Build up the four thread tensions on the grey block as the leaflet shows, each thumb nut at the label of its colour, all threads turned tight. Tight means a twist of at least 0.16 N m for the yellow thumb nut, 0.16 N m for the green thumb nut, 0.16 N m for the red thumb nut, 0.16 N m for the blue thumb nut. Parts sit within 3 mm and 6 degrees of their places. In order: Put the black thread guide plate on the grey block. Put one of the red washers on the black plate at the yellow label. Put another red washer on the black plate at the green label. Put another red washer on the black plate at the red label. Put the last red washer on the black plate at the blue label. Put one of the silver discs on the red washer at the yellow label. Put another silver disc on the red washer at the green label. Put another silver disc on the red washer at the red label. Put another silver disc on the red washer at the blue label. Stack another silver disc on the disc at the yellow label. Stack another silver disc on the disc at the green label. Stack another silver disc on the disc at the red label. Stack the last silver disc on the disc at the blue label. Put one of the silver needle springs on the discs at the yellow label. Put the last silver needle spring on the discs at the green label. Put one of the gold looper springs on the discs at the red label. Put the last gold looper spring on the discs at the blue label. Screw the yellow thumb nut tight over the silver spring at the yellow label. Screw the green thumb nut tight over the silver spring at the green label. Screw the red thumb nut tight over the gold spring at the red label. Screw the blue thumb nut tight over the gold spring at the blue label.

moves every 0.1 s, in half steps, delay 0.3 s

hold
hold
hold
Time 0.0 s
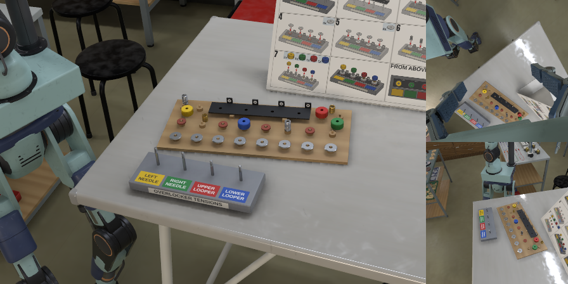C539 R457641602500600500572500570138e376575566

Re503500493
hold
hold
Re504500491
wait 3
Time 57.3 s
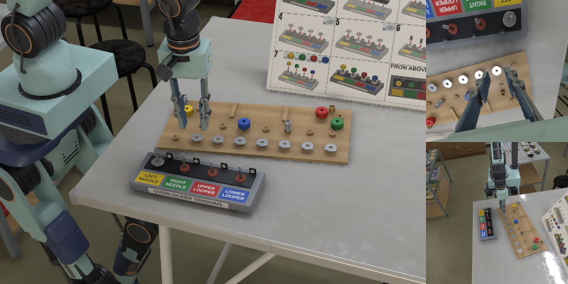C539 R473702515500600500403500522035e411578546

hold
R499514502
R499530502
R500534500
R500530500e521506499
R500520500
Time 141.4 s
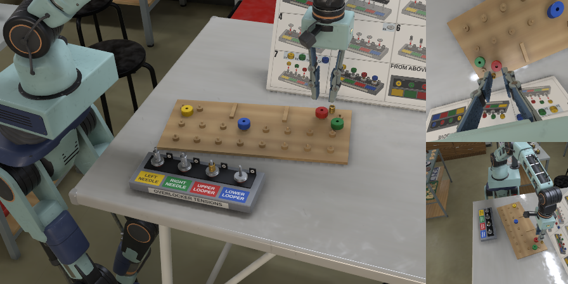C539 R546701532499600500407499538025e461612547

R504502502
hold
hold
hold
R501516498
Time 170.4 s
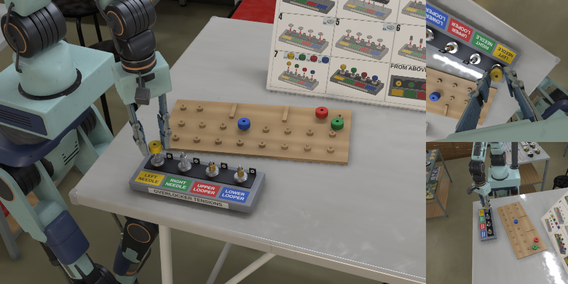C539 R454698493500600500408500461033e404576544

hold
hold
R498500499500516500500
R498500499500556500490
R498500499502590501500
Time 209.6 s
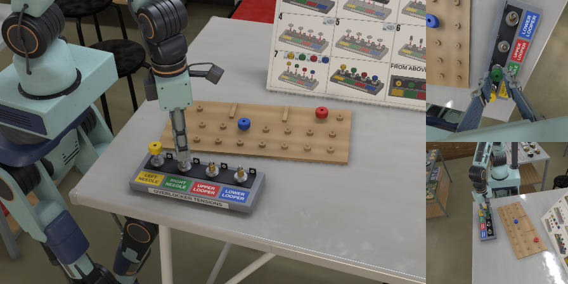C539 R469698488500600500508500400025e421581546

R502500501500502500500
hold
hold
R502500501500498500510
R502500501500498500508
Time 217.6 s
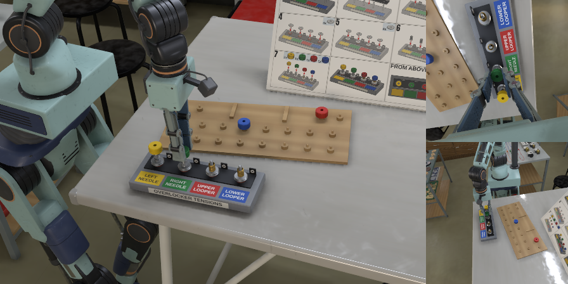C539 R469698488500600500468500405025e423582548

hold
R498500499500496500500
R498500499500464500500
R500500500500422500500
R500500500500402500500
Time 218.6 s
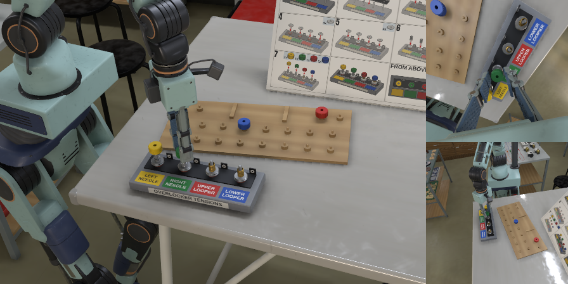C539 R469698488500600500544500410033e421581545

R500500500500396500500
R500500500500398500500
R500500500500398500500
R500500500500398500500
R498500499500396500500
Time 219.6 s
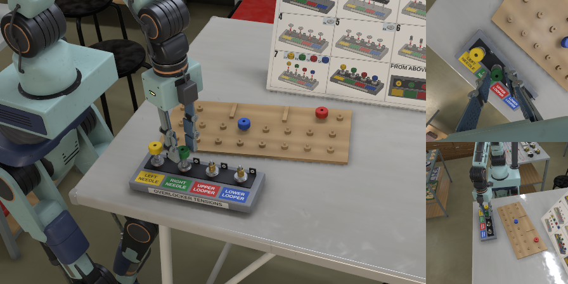C539 R469698488500600499566501575033e415580539

R500500500500398500500
R498500499500398500500
R498500499500396500500
R500500500500396500500
R500500500500396500500
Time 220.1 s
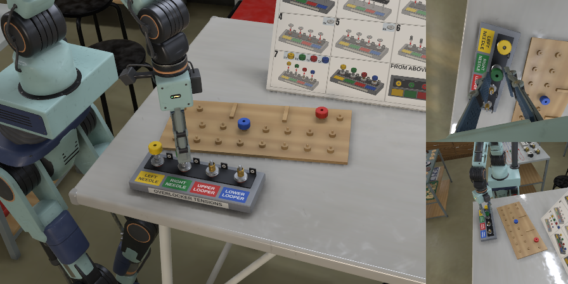C539 R469698488500600500475500597033e413580537

R500500500500396500500
R500500500500396500500
R500500500500398500500
R500500500500396500500
R500500500500400500500
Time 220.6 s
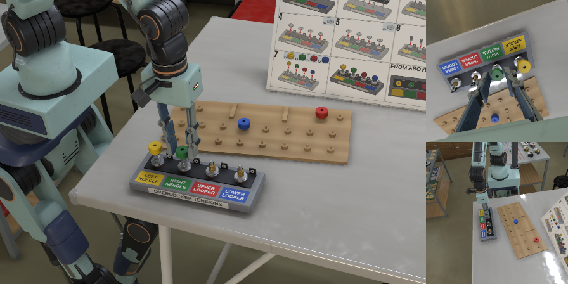C539 R469698488500600500405500533033e411580534

R500500500500432500500
R500500500500474500500
hold
R500500500500500500486
hold
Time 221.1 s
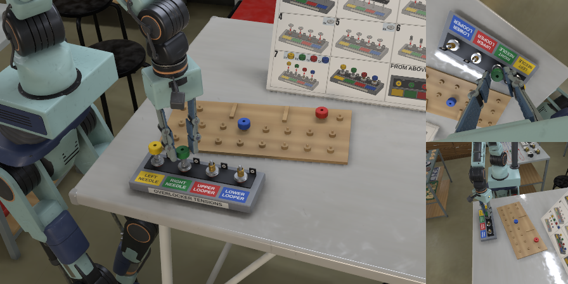C539 R469698488500600500410500455033e409580532

hold
hold
R500500500500504500500
R500500500500536500491
R500502500500578500500
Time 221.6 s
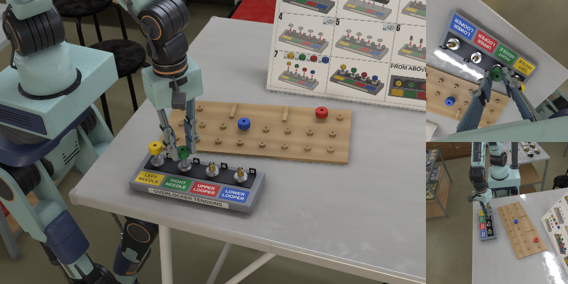C539 R469698488500600500411500455025e409580532

R500500500500598500500
R500500500500602500500
R502500501500602500500
R502500501500606500500
R502500501500604500500
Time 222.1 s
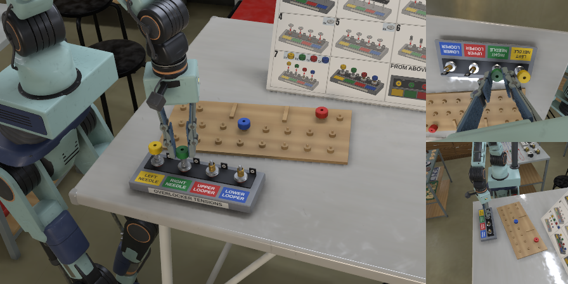C539 R469698488500600500401500511025e410580533

R502500501500602500500
R502500501500602500500
R502500501500602500500
R502500501500604500500
R502500501500604500500
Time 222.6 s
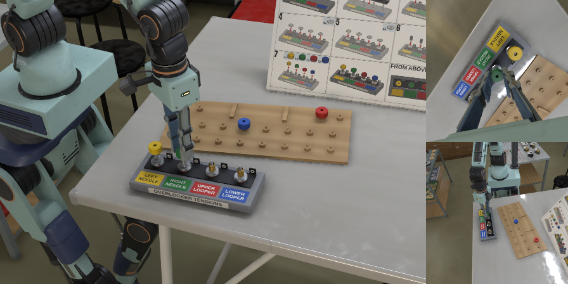C539 R469698488500600500454500589025e412580536

R502500501500604500500
R502500501500602500500
R502500501500602500500
R502500501500602500500
R502500501500604500500
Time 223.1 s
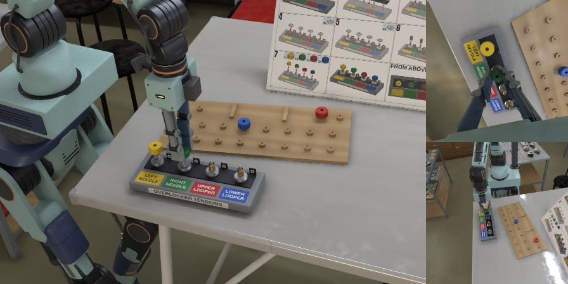C539 R469698488500600500549500587025e414580538

R502500501500604500500
R502500501500602500500
R502500501500604500500
R502500501502604501500
R502500501502604501500
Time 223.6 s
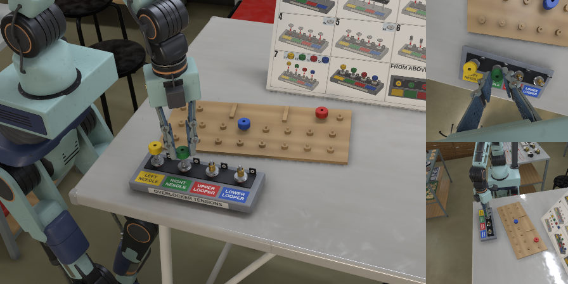C539 R469698488500600500600500509025e416580541

R502500501500604500500
R502500501500602500500
R502500501500604500500
R502500501500602500500
R502500501500602500500
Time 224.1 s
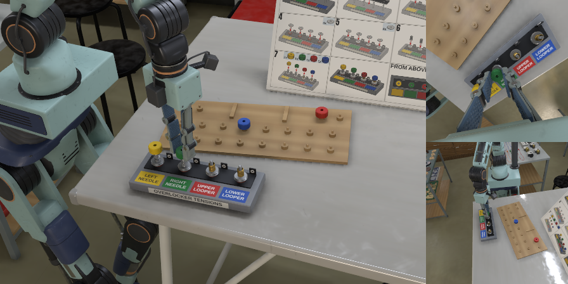C539 R469698488500600500570500428025e419580543

R502500501502598501500
R502500501502566501500
R502500501500526500500
hold
hold
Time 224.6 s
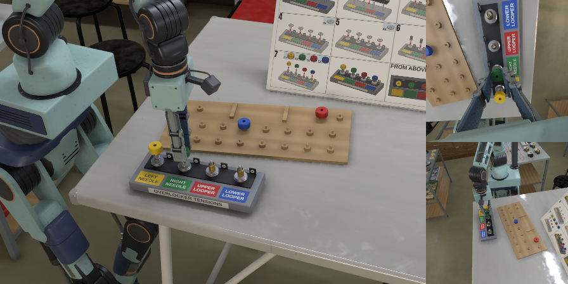C539 R469698488500600500474500404025e423581546

R502500501500498500510
R502500501500498500508
hold
hold
R498500499500496500500
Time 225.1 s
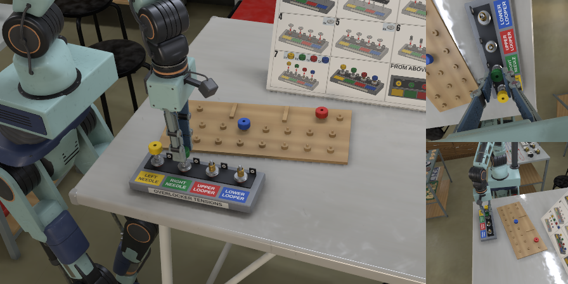C539 R469698488500600500468500405028e423582547

R498500499500464500500
R500500500500424500500
R500500500501402498500
R500500500501396498500
R498500499500396500500
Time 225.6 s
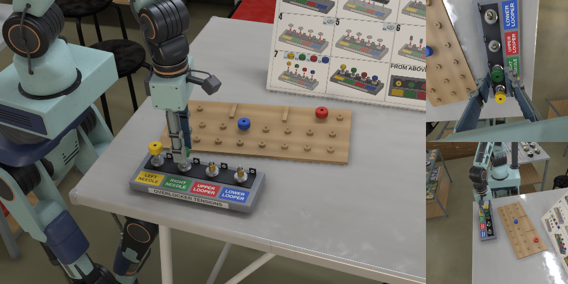C539 R469698488500600500487500401033e423581546

R498500499500398500500
R500500500500396500500
R500500500498398499500
R500500500500398500500
R500500500500396500500
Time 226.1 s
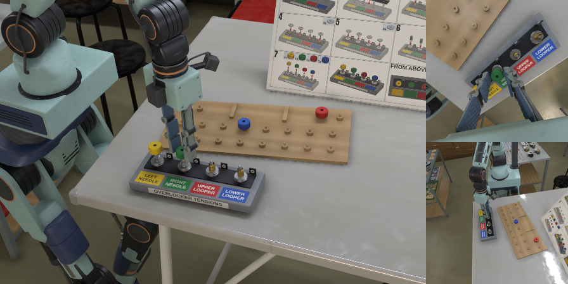C539 R469698488500600500575501434033e419581543

R500500500500396500500
R499500502500398500500
R500500500500396500500
R500500500500398500500
R500500500500398500500
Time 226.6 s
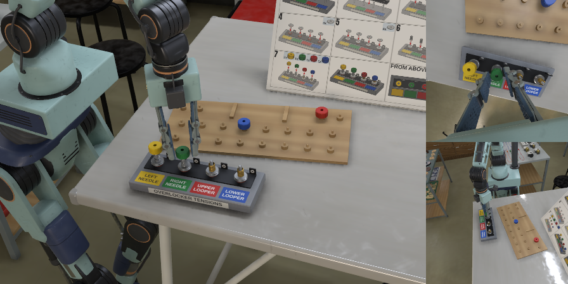C539 R469698488500600499597500525033e417580540

R500500500500396500500
R500500500500398500500
R500500500500400500500
R500500500500396500500
R500500500500396500500
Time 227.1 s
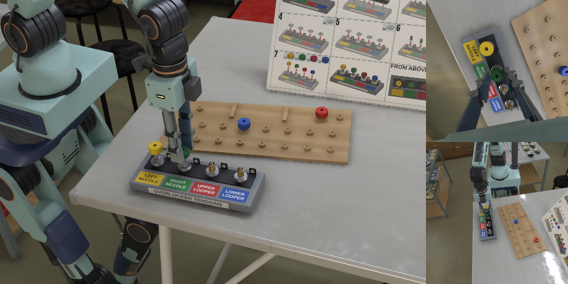C539 R469698488500600500533500594033e414580538

R500500500500398500500
R500500500500396500500
R500500500500398500500
R498500499500400500500
R498500499500432500500
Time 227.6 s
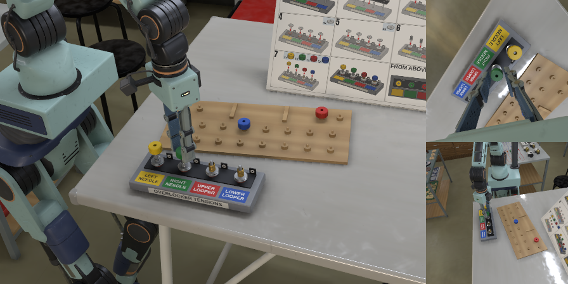C539 R469698488500600500447500585033e412580535

R500500500500474500500
hold
R500500500500500500467
hold
hold
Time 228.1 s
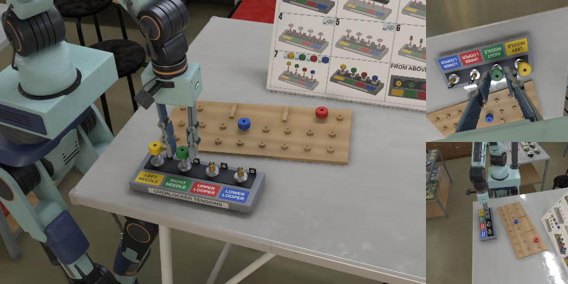C539 R469698488500600500405500531033e410580533

hold
hold
hold
R500500500500504500500
R500500500500536500500
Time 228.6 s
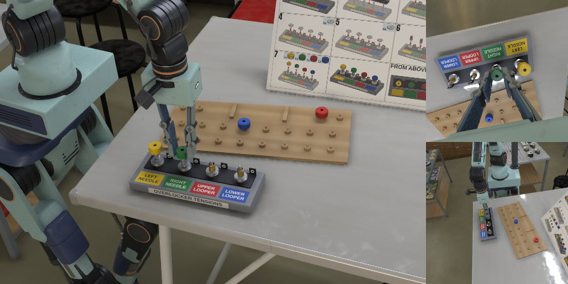C539 R469698488500600500405500531025e410580533

R500500500500574500500
R500500500500594500500
R500500500500598500500
R500500500500600500500
R500500500500602500500
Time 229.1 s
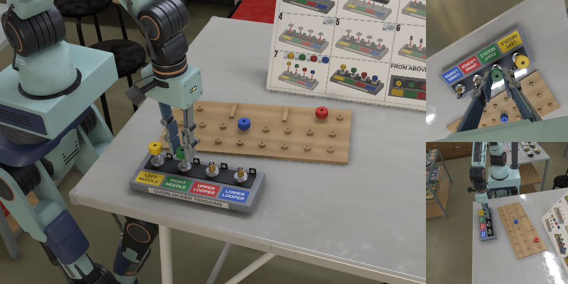C539 R469698488500600500423500564025e411580534

R500500500500600500500
R500500500500598500500
R500500500500600500500
R500500500500602500500
R500500500500600500500
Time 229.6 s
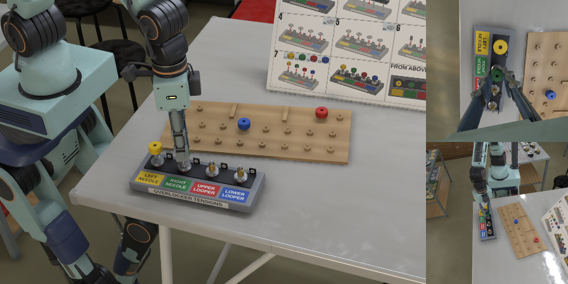C539 R469698488500600500507500600025e413580537

R500500500502600501500
R502500501502600501500
R502500501500600500500
R502500501500602500500
R502500501500602500500
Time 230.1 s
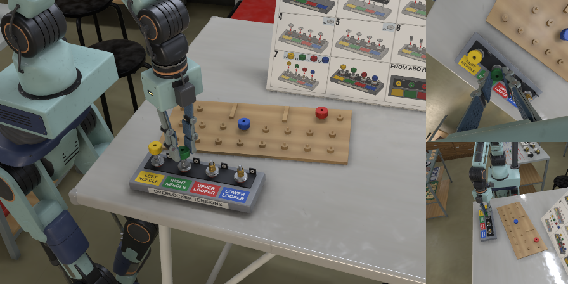C539 R469698488500600500586500552024e415580539

R502500501500600500500
R502500501500600500500
R502500501500600500500e515502516
R502500501500598500500
R502500501500590500500
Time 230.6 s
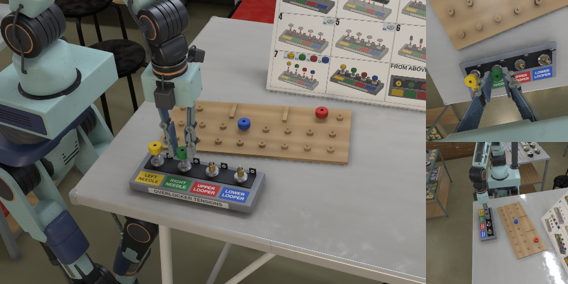C539 R469698488500600500595500469024e418580541

R502500501500580500500
R502500501502566501500
R502500501502552501500
R502500501500534500500
R502500501500518500500
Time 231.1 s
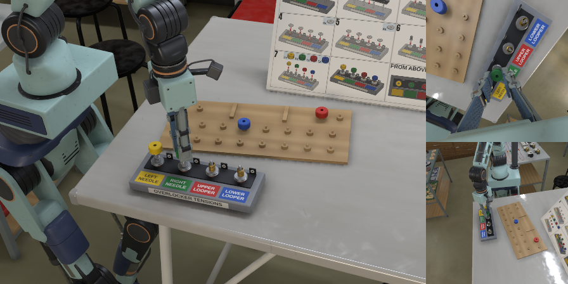C539 R469698488500600500531500405024e421581545

R502500501500510500500
R502500501500508500500
R502500501500508500500
R502500501500508500500
R502500501500506500500
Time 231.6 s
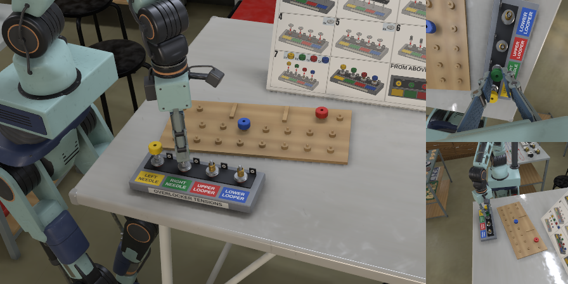C539 R469698488500600500510500400024e422581546

hold
hold
R502500501500502500511
hold
hold
hold
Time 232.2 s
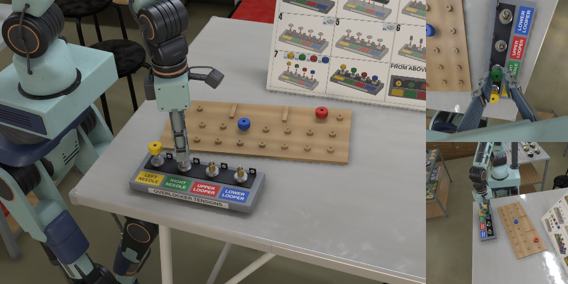C539 R469698488500600500506500400024e422581546

R498496499
R500488500
R500478500
R500474500
R504478502500496500500
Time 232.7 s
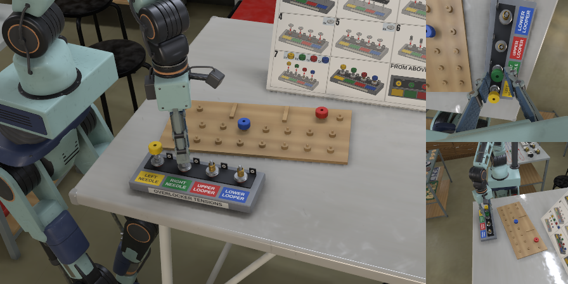C539 R469698488500600500505500400035e422581546

R514486507500484500500
R528494515500466500500
R544500525500444500500
R558500532500424500500
R572500540500410500500
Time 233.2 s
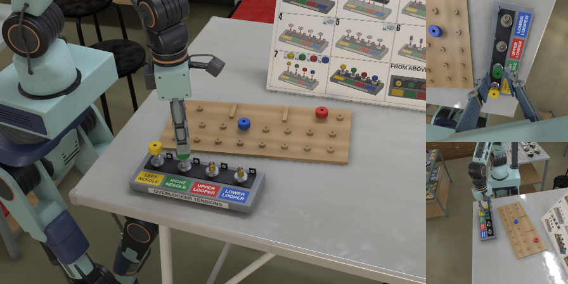C539 R470692488500600500510500401035e420580547

R577500543500404500500
R579500544500400500500
R580500542501400498500
R579500544501400498500
R577500543501402498500
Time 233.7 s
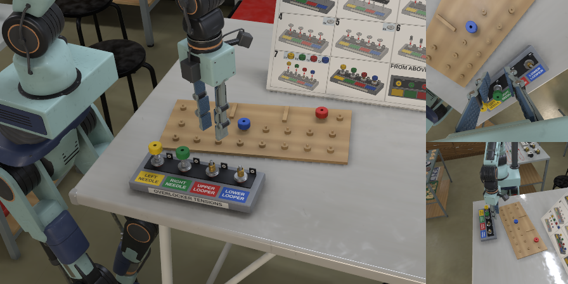C539 R487692498499600500574500433035e425582547

R579500544501400498500
R577502543500402500500
R577506543500402500500
R579514544501400498500
R580522542501400498500
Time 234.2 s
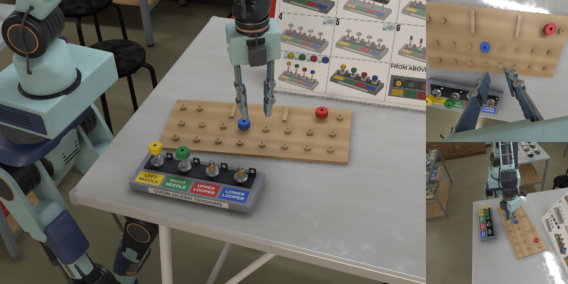C539 R509692510500600500597500523035e435588545

R580526542501402498500
R572530540501410498500
R565530537501416498500
R553524529501432498500
R537516520501452498500
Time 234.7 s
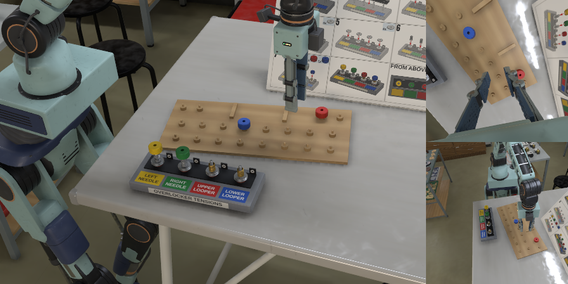C539 R530696521499600500540501592035e449600541

R521508512499472497500
R511504505499488497500
R505502503501496498500
R502502501500498500500
hold
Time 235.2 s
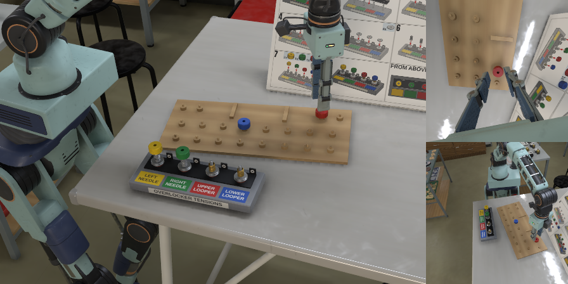C539 R543702528500600500485500599035e458611540

hold
hold
R500512500
R502524501
R500528500
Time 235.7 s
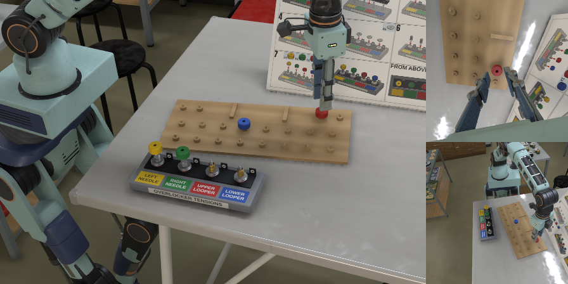C539 R543702529500600500482500598035e459611540

R500526500
R500520500
R500512500
R500506500
hold
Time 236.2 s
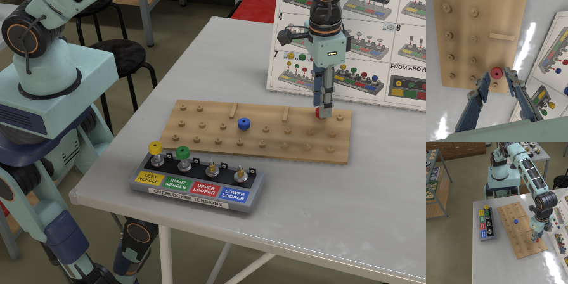C539 R543707529500600500482500598035e460613540

hold
R500500500500502500484
hold
hold
hold
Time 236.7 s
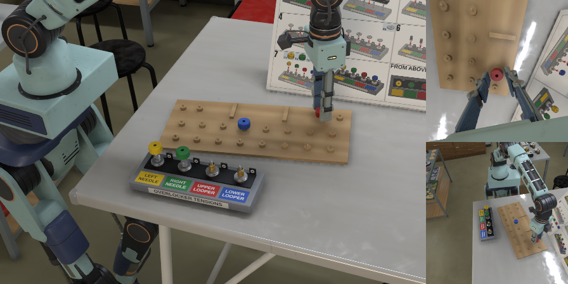C539 R544710529500600500482500598035e460613540

hold
hold
R500500500500500500492
hold
hold
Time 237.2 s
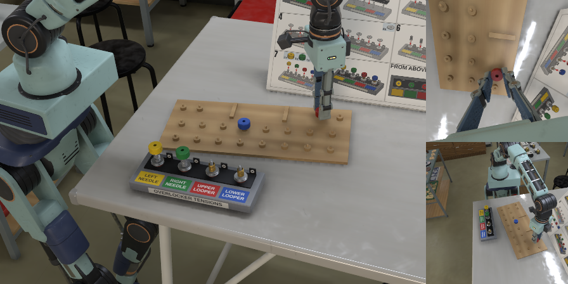C539 R543710529500600500483500599024e460613540

R500488500
R500476500
R500466500
R496462498500498500500
R488456492502496501500
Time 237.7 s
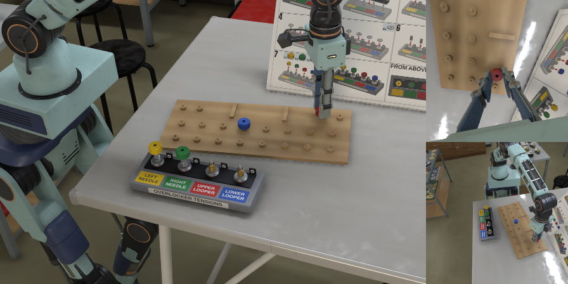C539 R544709529500600500483500599024e460613540

R477452483502494501500
R458456467500490500500
R439466456500486500500
R426476446500480500500
R421486439501478503500
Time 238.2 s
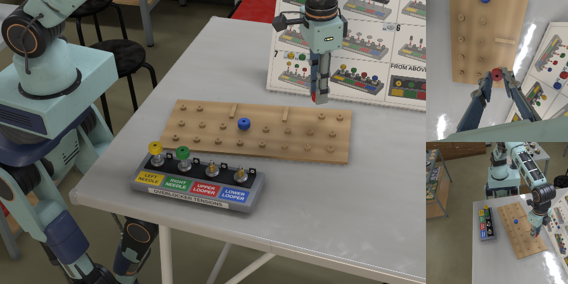C539 R540696526500600500480500598024e456608539

R418494435501478503500
R417498437500478500500
R415500436500478500500
R415502436499480502500
R418504435499480502500
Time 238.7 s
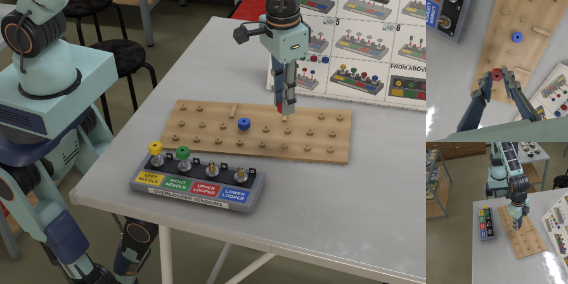C539 R519692510501600500461500592024e440595534

R417504437499478502500
R420504440499478502500
R429506445499482502500
R443504456499486502500
R458502467500488500500
